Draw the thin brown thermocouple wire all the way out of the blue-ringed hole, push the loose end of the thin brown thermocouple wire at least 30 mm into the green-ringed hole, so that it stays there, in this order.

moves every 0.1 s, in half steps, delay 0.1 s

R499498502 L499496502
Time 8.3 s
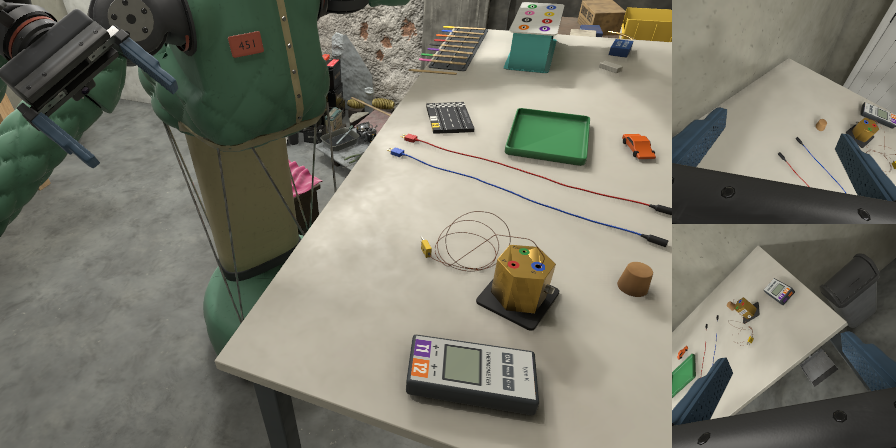C539 R444559374575551458437536431110e326630396 L619541421511546412401504490110e633568582

R502498501496498502500
R509500501492494505494
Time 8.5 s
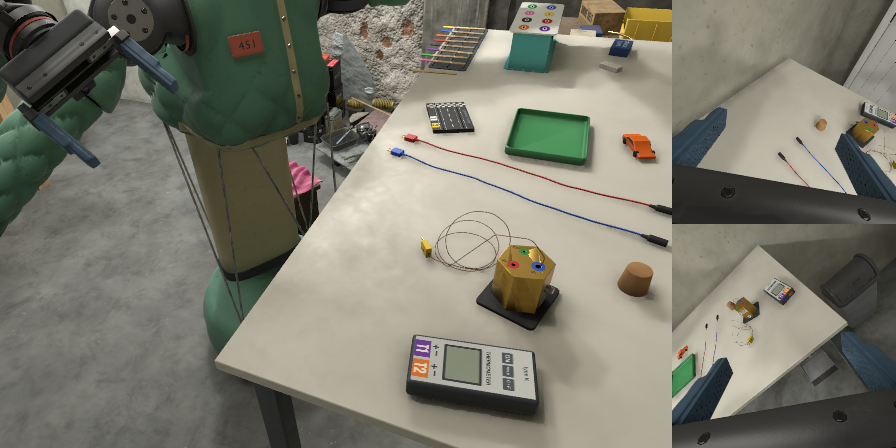C539 R444560374575551458437536431110e326630396 L619541421511546412401504490110e633568582

R524502498482488510500
R541504494470482519493 L498498503
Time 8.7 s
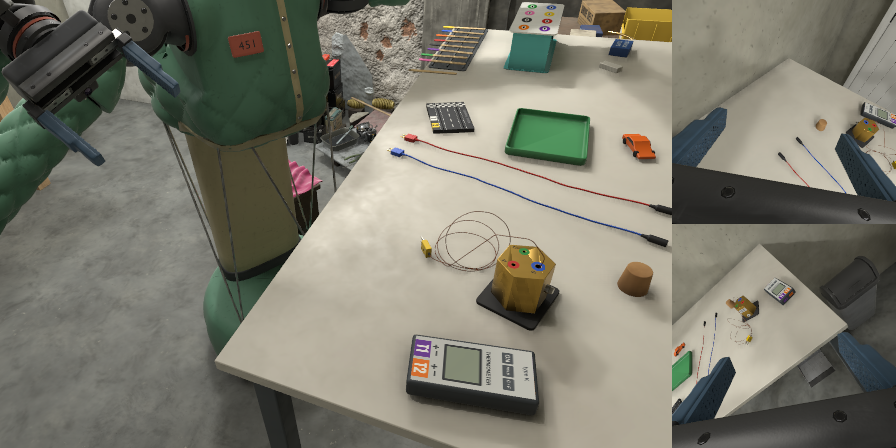C539 R445560374575551458438532428104e326629396 L619541421511546412401504490110e633568582

R558504493458474528500
R571506491449466535494e520446454
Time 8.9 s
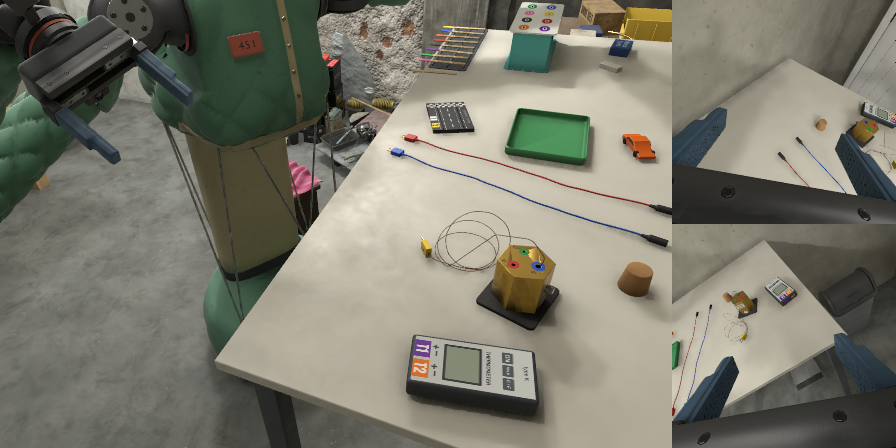C539 R451561373574552457442517421097e326626394 L619541422511546412401504490110e633568582

R578510490445462537500e540456449
R582512491443460538493e555464447
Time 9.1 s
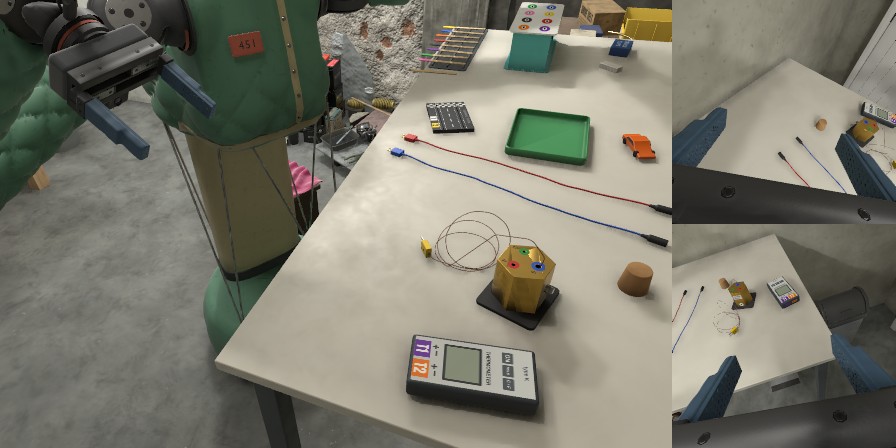C539 R458562371572554456451494413091e327619389 L619541422511546412401504490110e633568583

R585512490442458540500e568472445
R585510490440456541493e576478447
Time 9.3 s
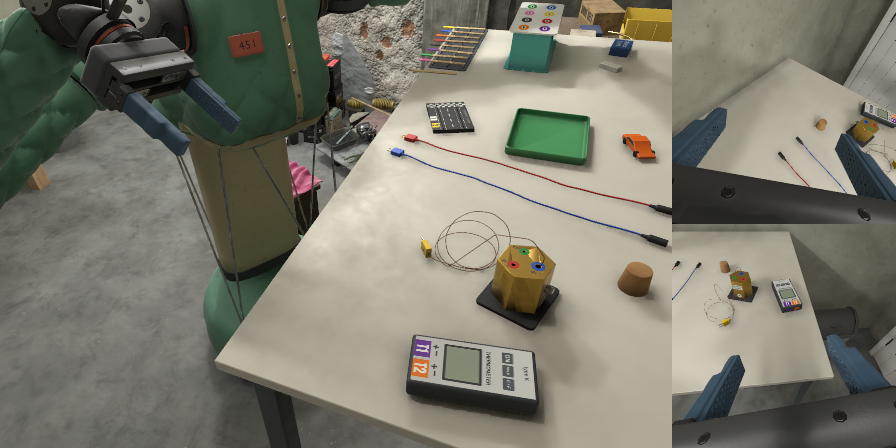C539 R467563370571555455467470411084e332615384 L619541421511547412401504490110e633568583

R585512490440456541500
R584512492443456541493
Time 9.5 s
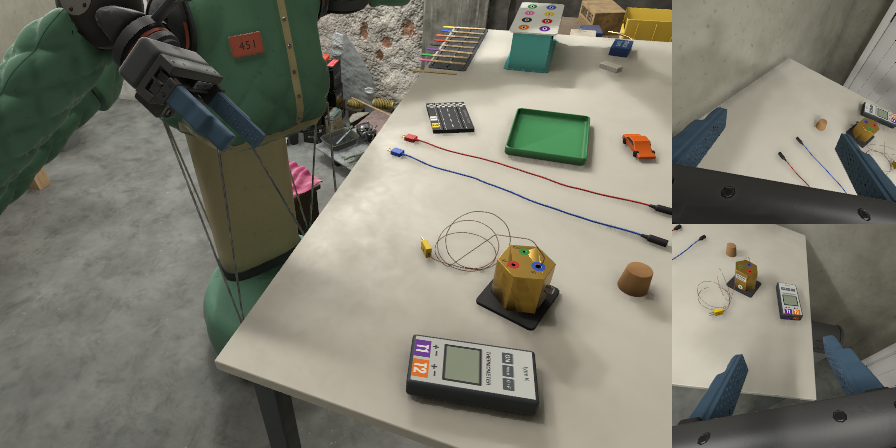C539 R476565369569556455487448416077e339612378 L619541421511547412401504490110e633568583

R585514490445456542500
R583512489445456542493 L497496501
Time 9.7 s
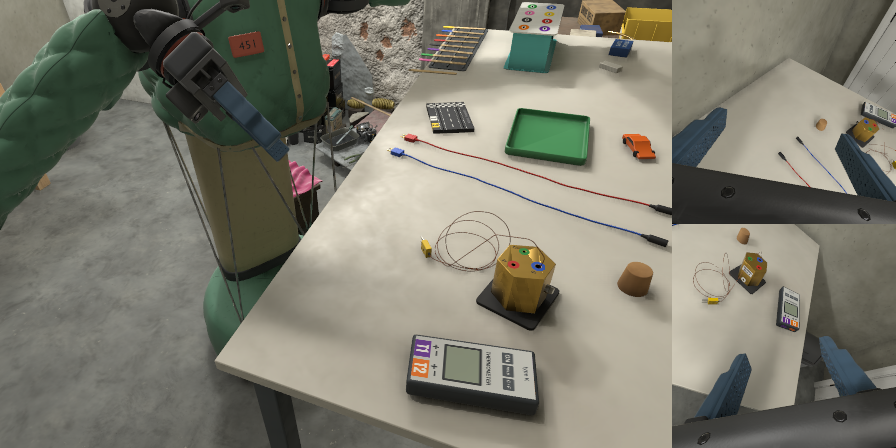C539 R485567368568557454508432428070e347610374 L619541422511546412401504490110e633568583

R583514489445456542500
R583516489447456543493
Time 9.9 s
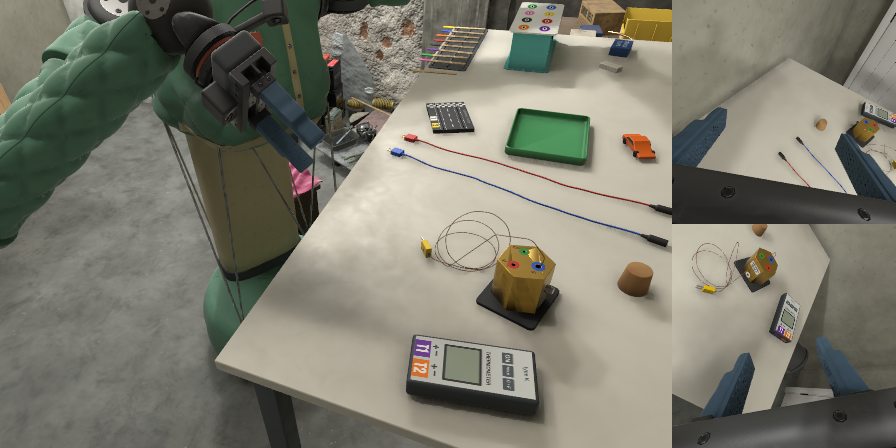C539 R494568366566558453529422445063e354607370 L619541422511546412401504490110e633568583

R585516490446454544500
R585516490446454544493
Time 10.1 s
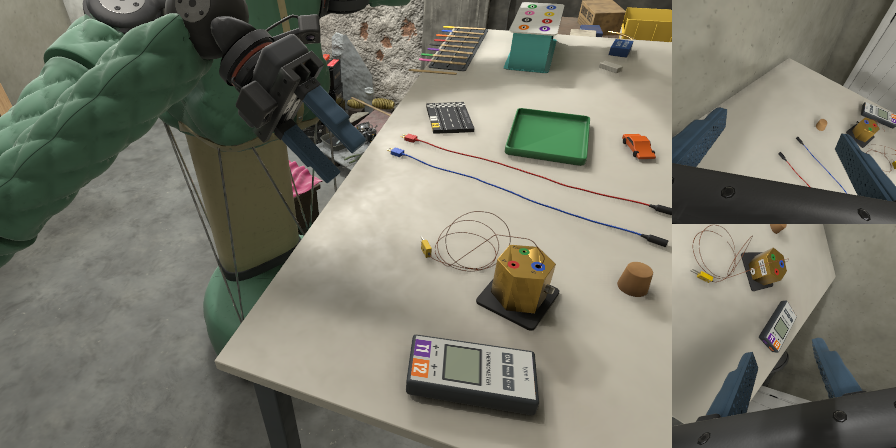C539 R503570365565559452549420467056e362604366 L619541422511546412401504490110e633568583

R582516491448454544500
R582516491450452545493
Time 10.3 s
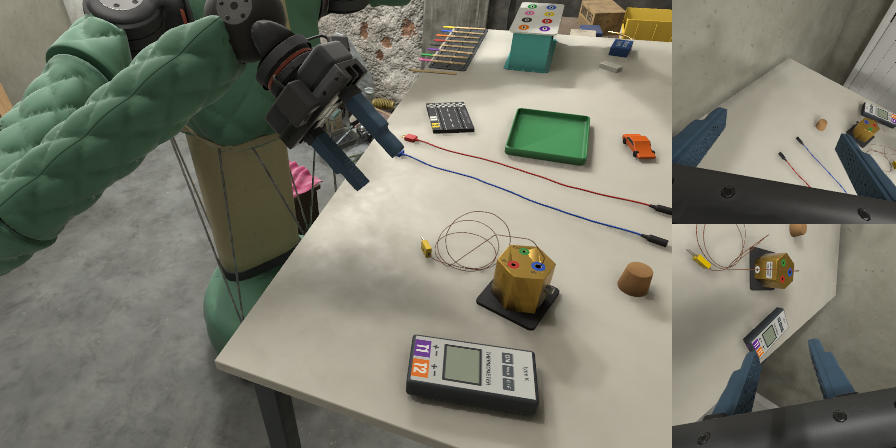C539 R512572364563560451565425491049e369600363 L619541422511546412401504490110e633568583

R582516488451452543500
R583518486450452545494
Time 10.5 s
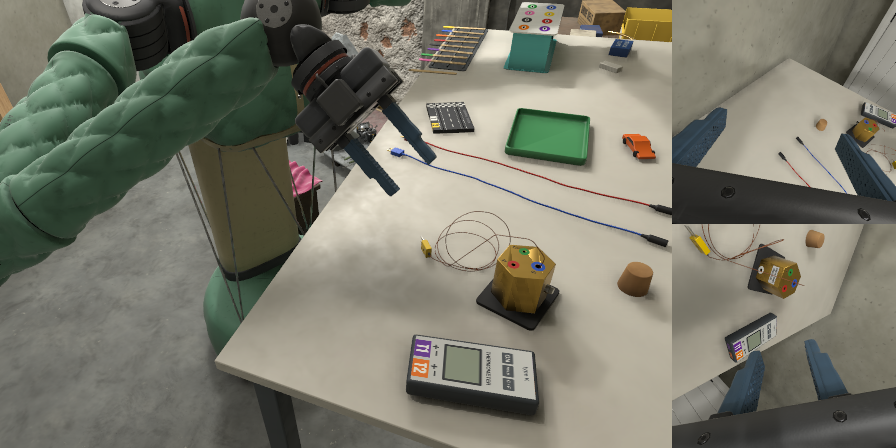C539 R521574363561562451576437516042e376596361 L619541422511546412401504490110e633568583

R583520489450452545500
R581518490453454544495
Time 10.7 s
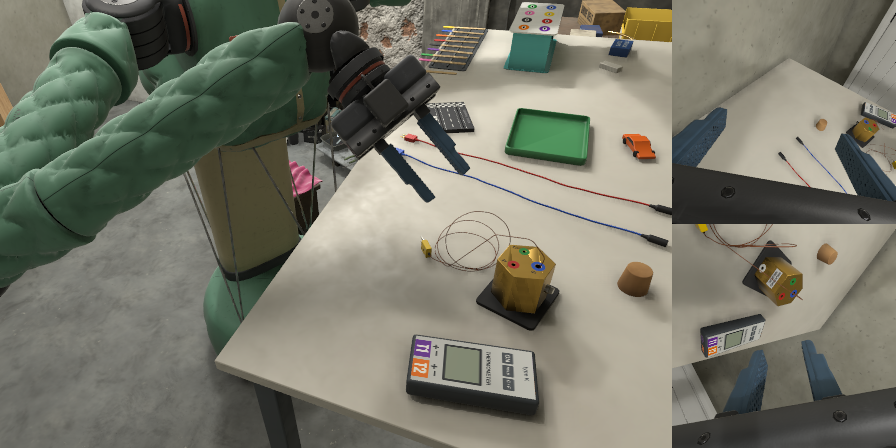C539 R530577361560563450580455539036e384592359 L619541422511546412401504490110e633568583

R573516490458456540500
R560514494464464532500
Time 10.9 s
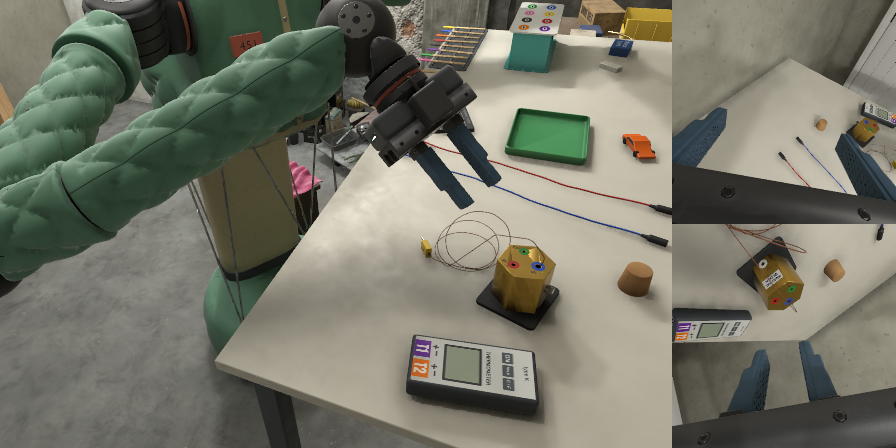C539 R539579360558564449577476559031e391587357 L619541422511546412401504490110e633568583

R541510494474474524500
R525504496484482516500
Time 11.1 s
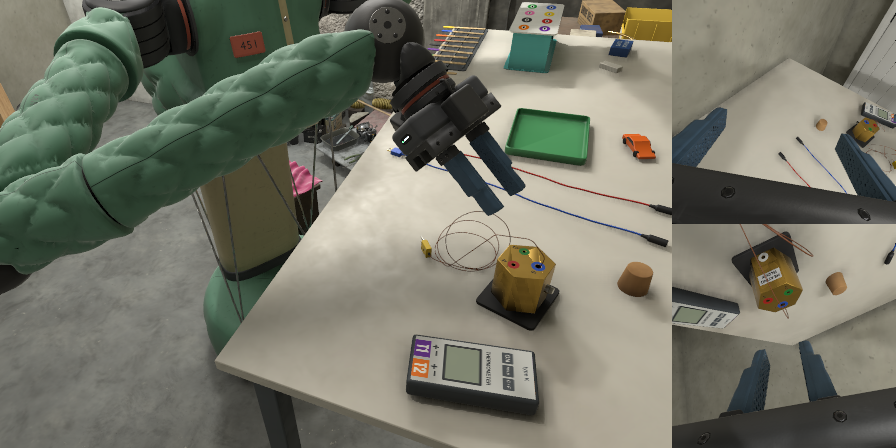C539 R545581359557564449571492570031e396584357 L619541422511546412401504490110e633568583

R513498498491490507500
R503498502496496502500
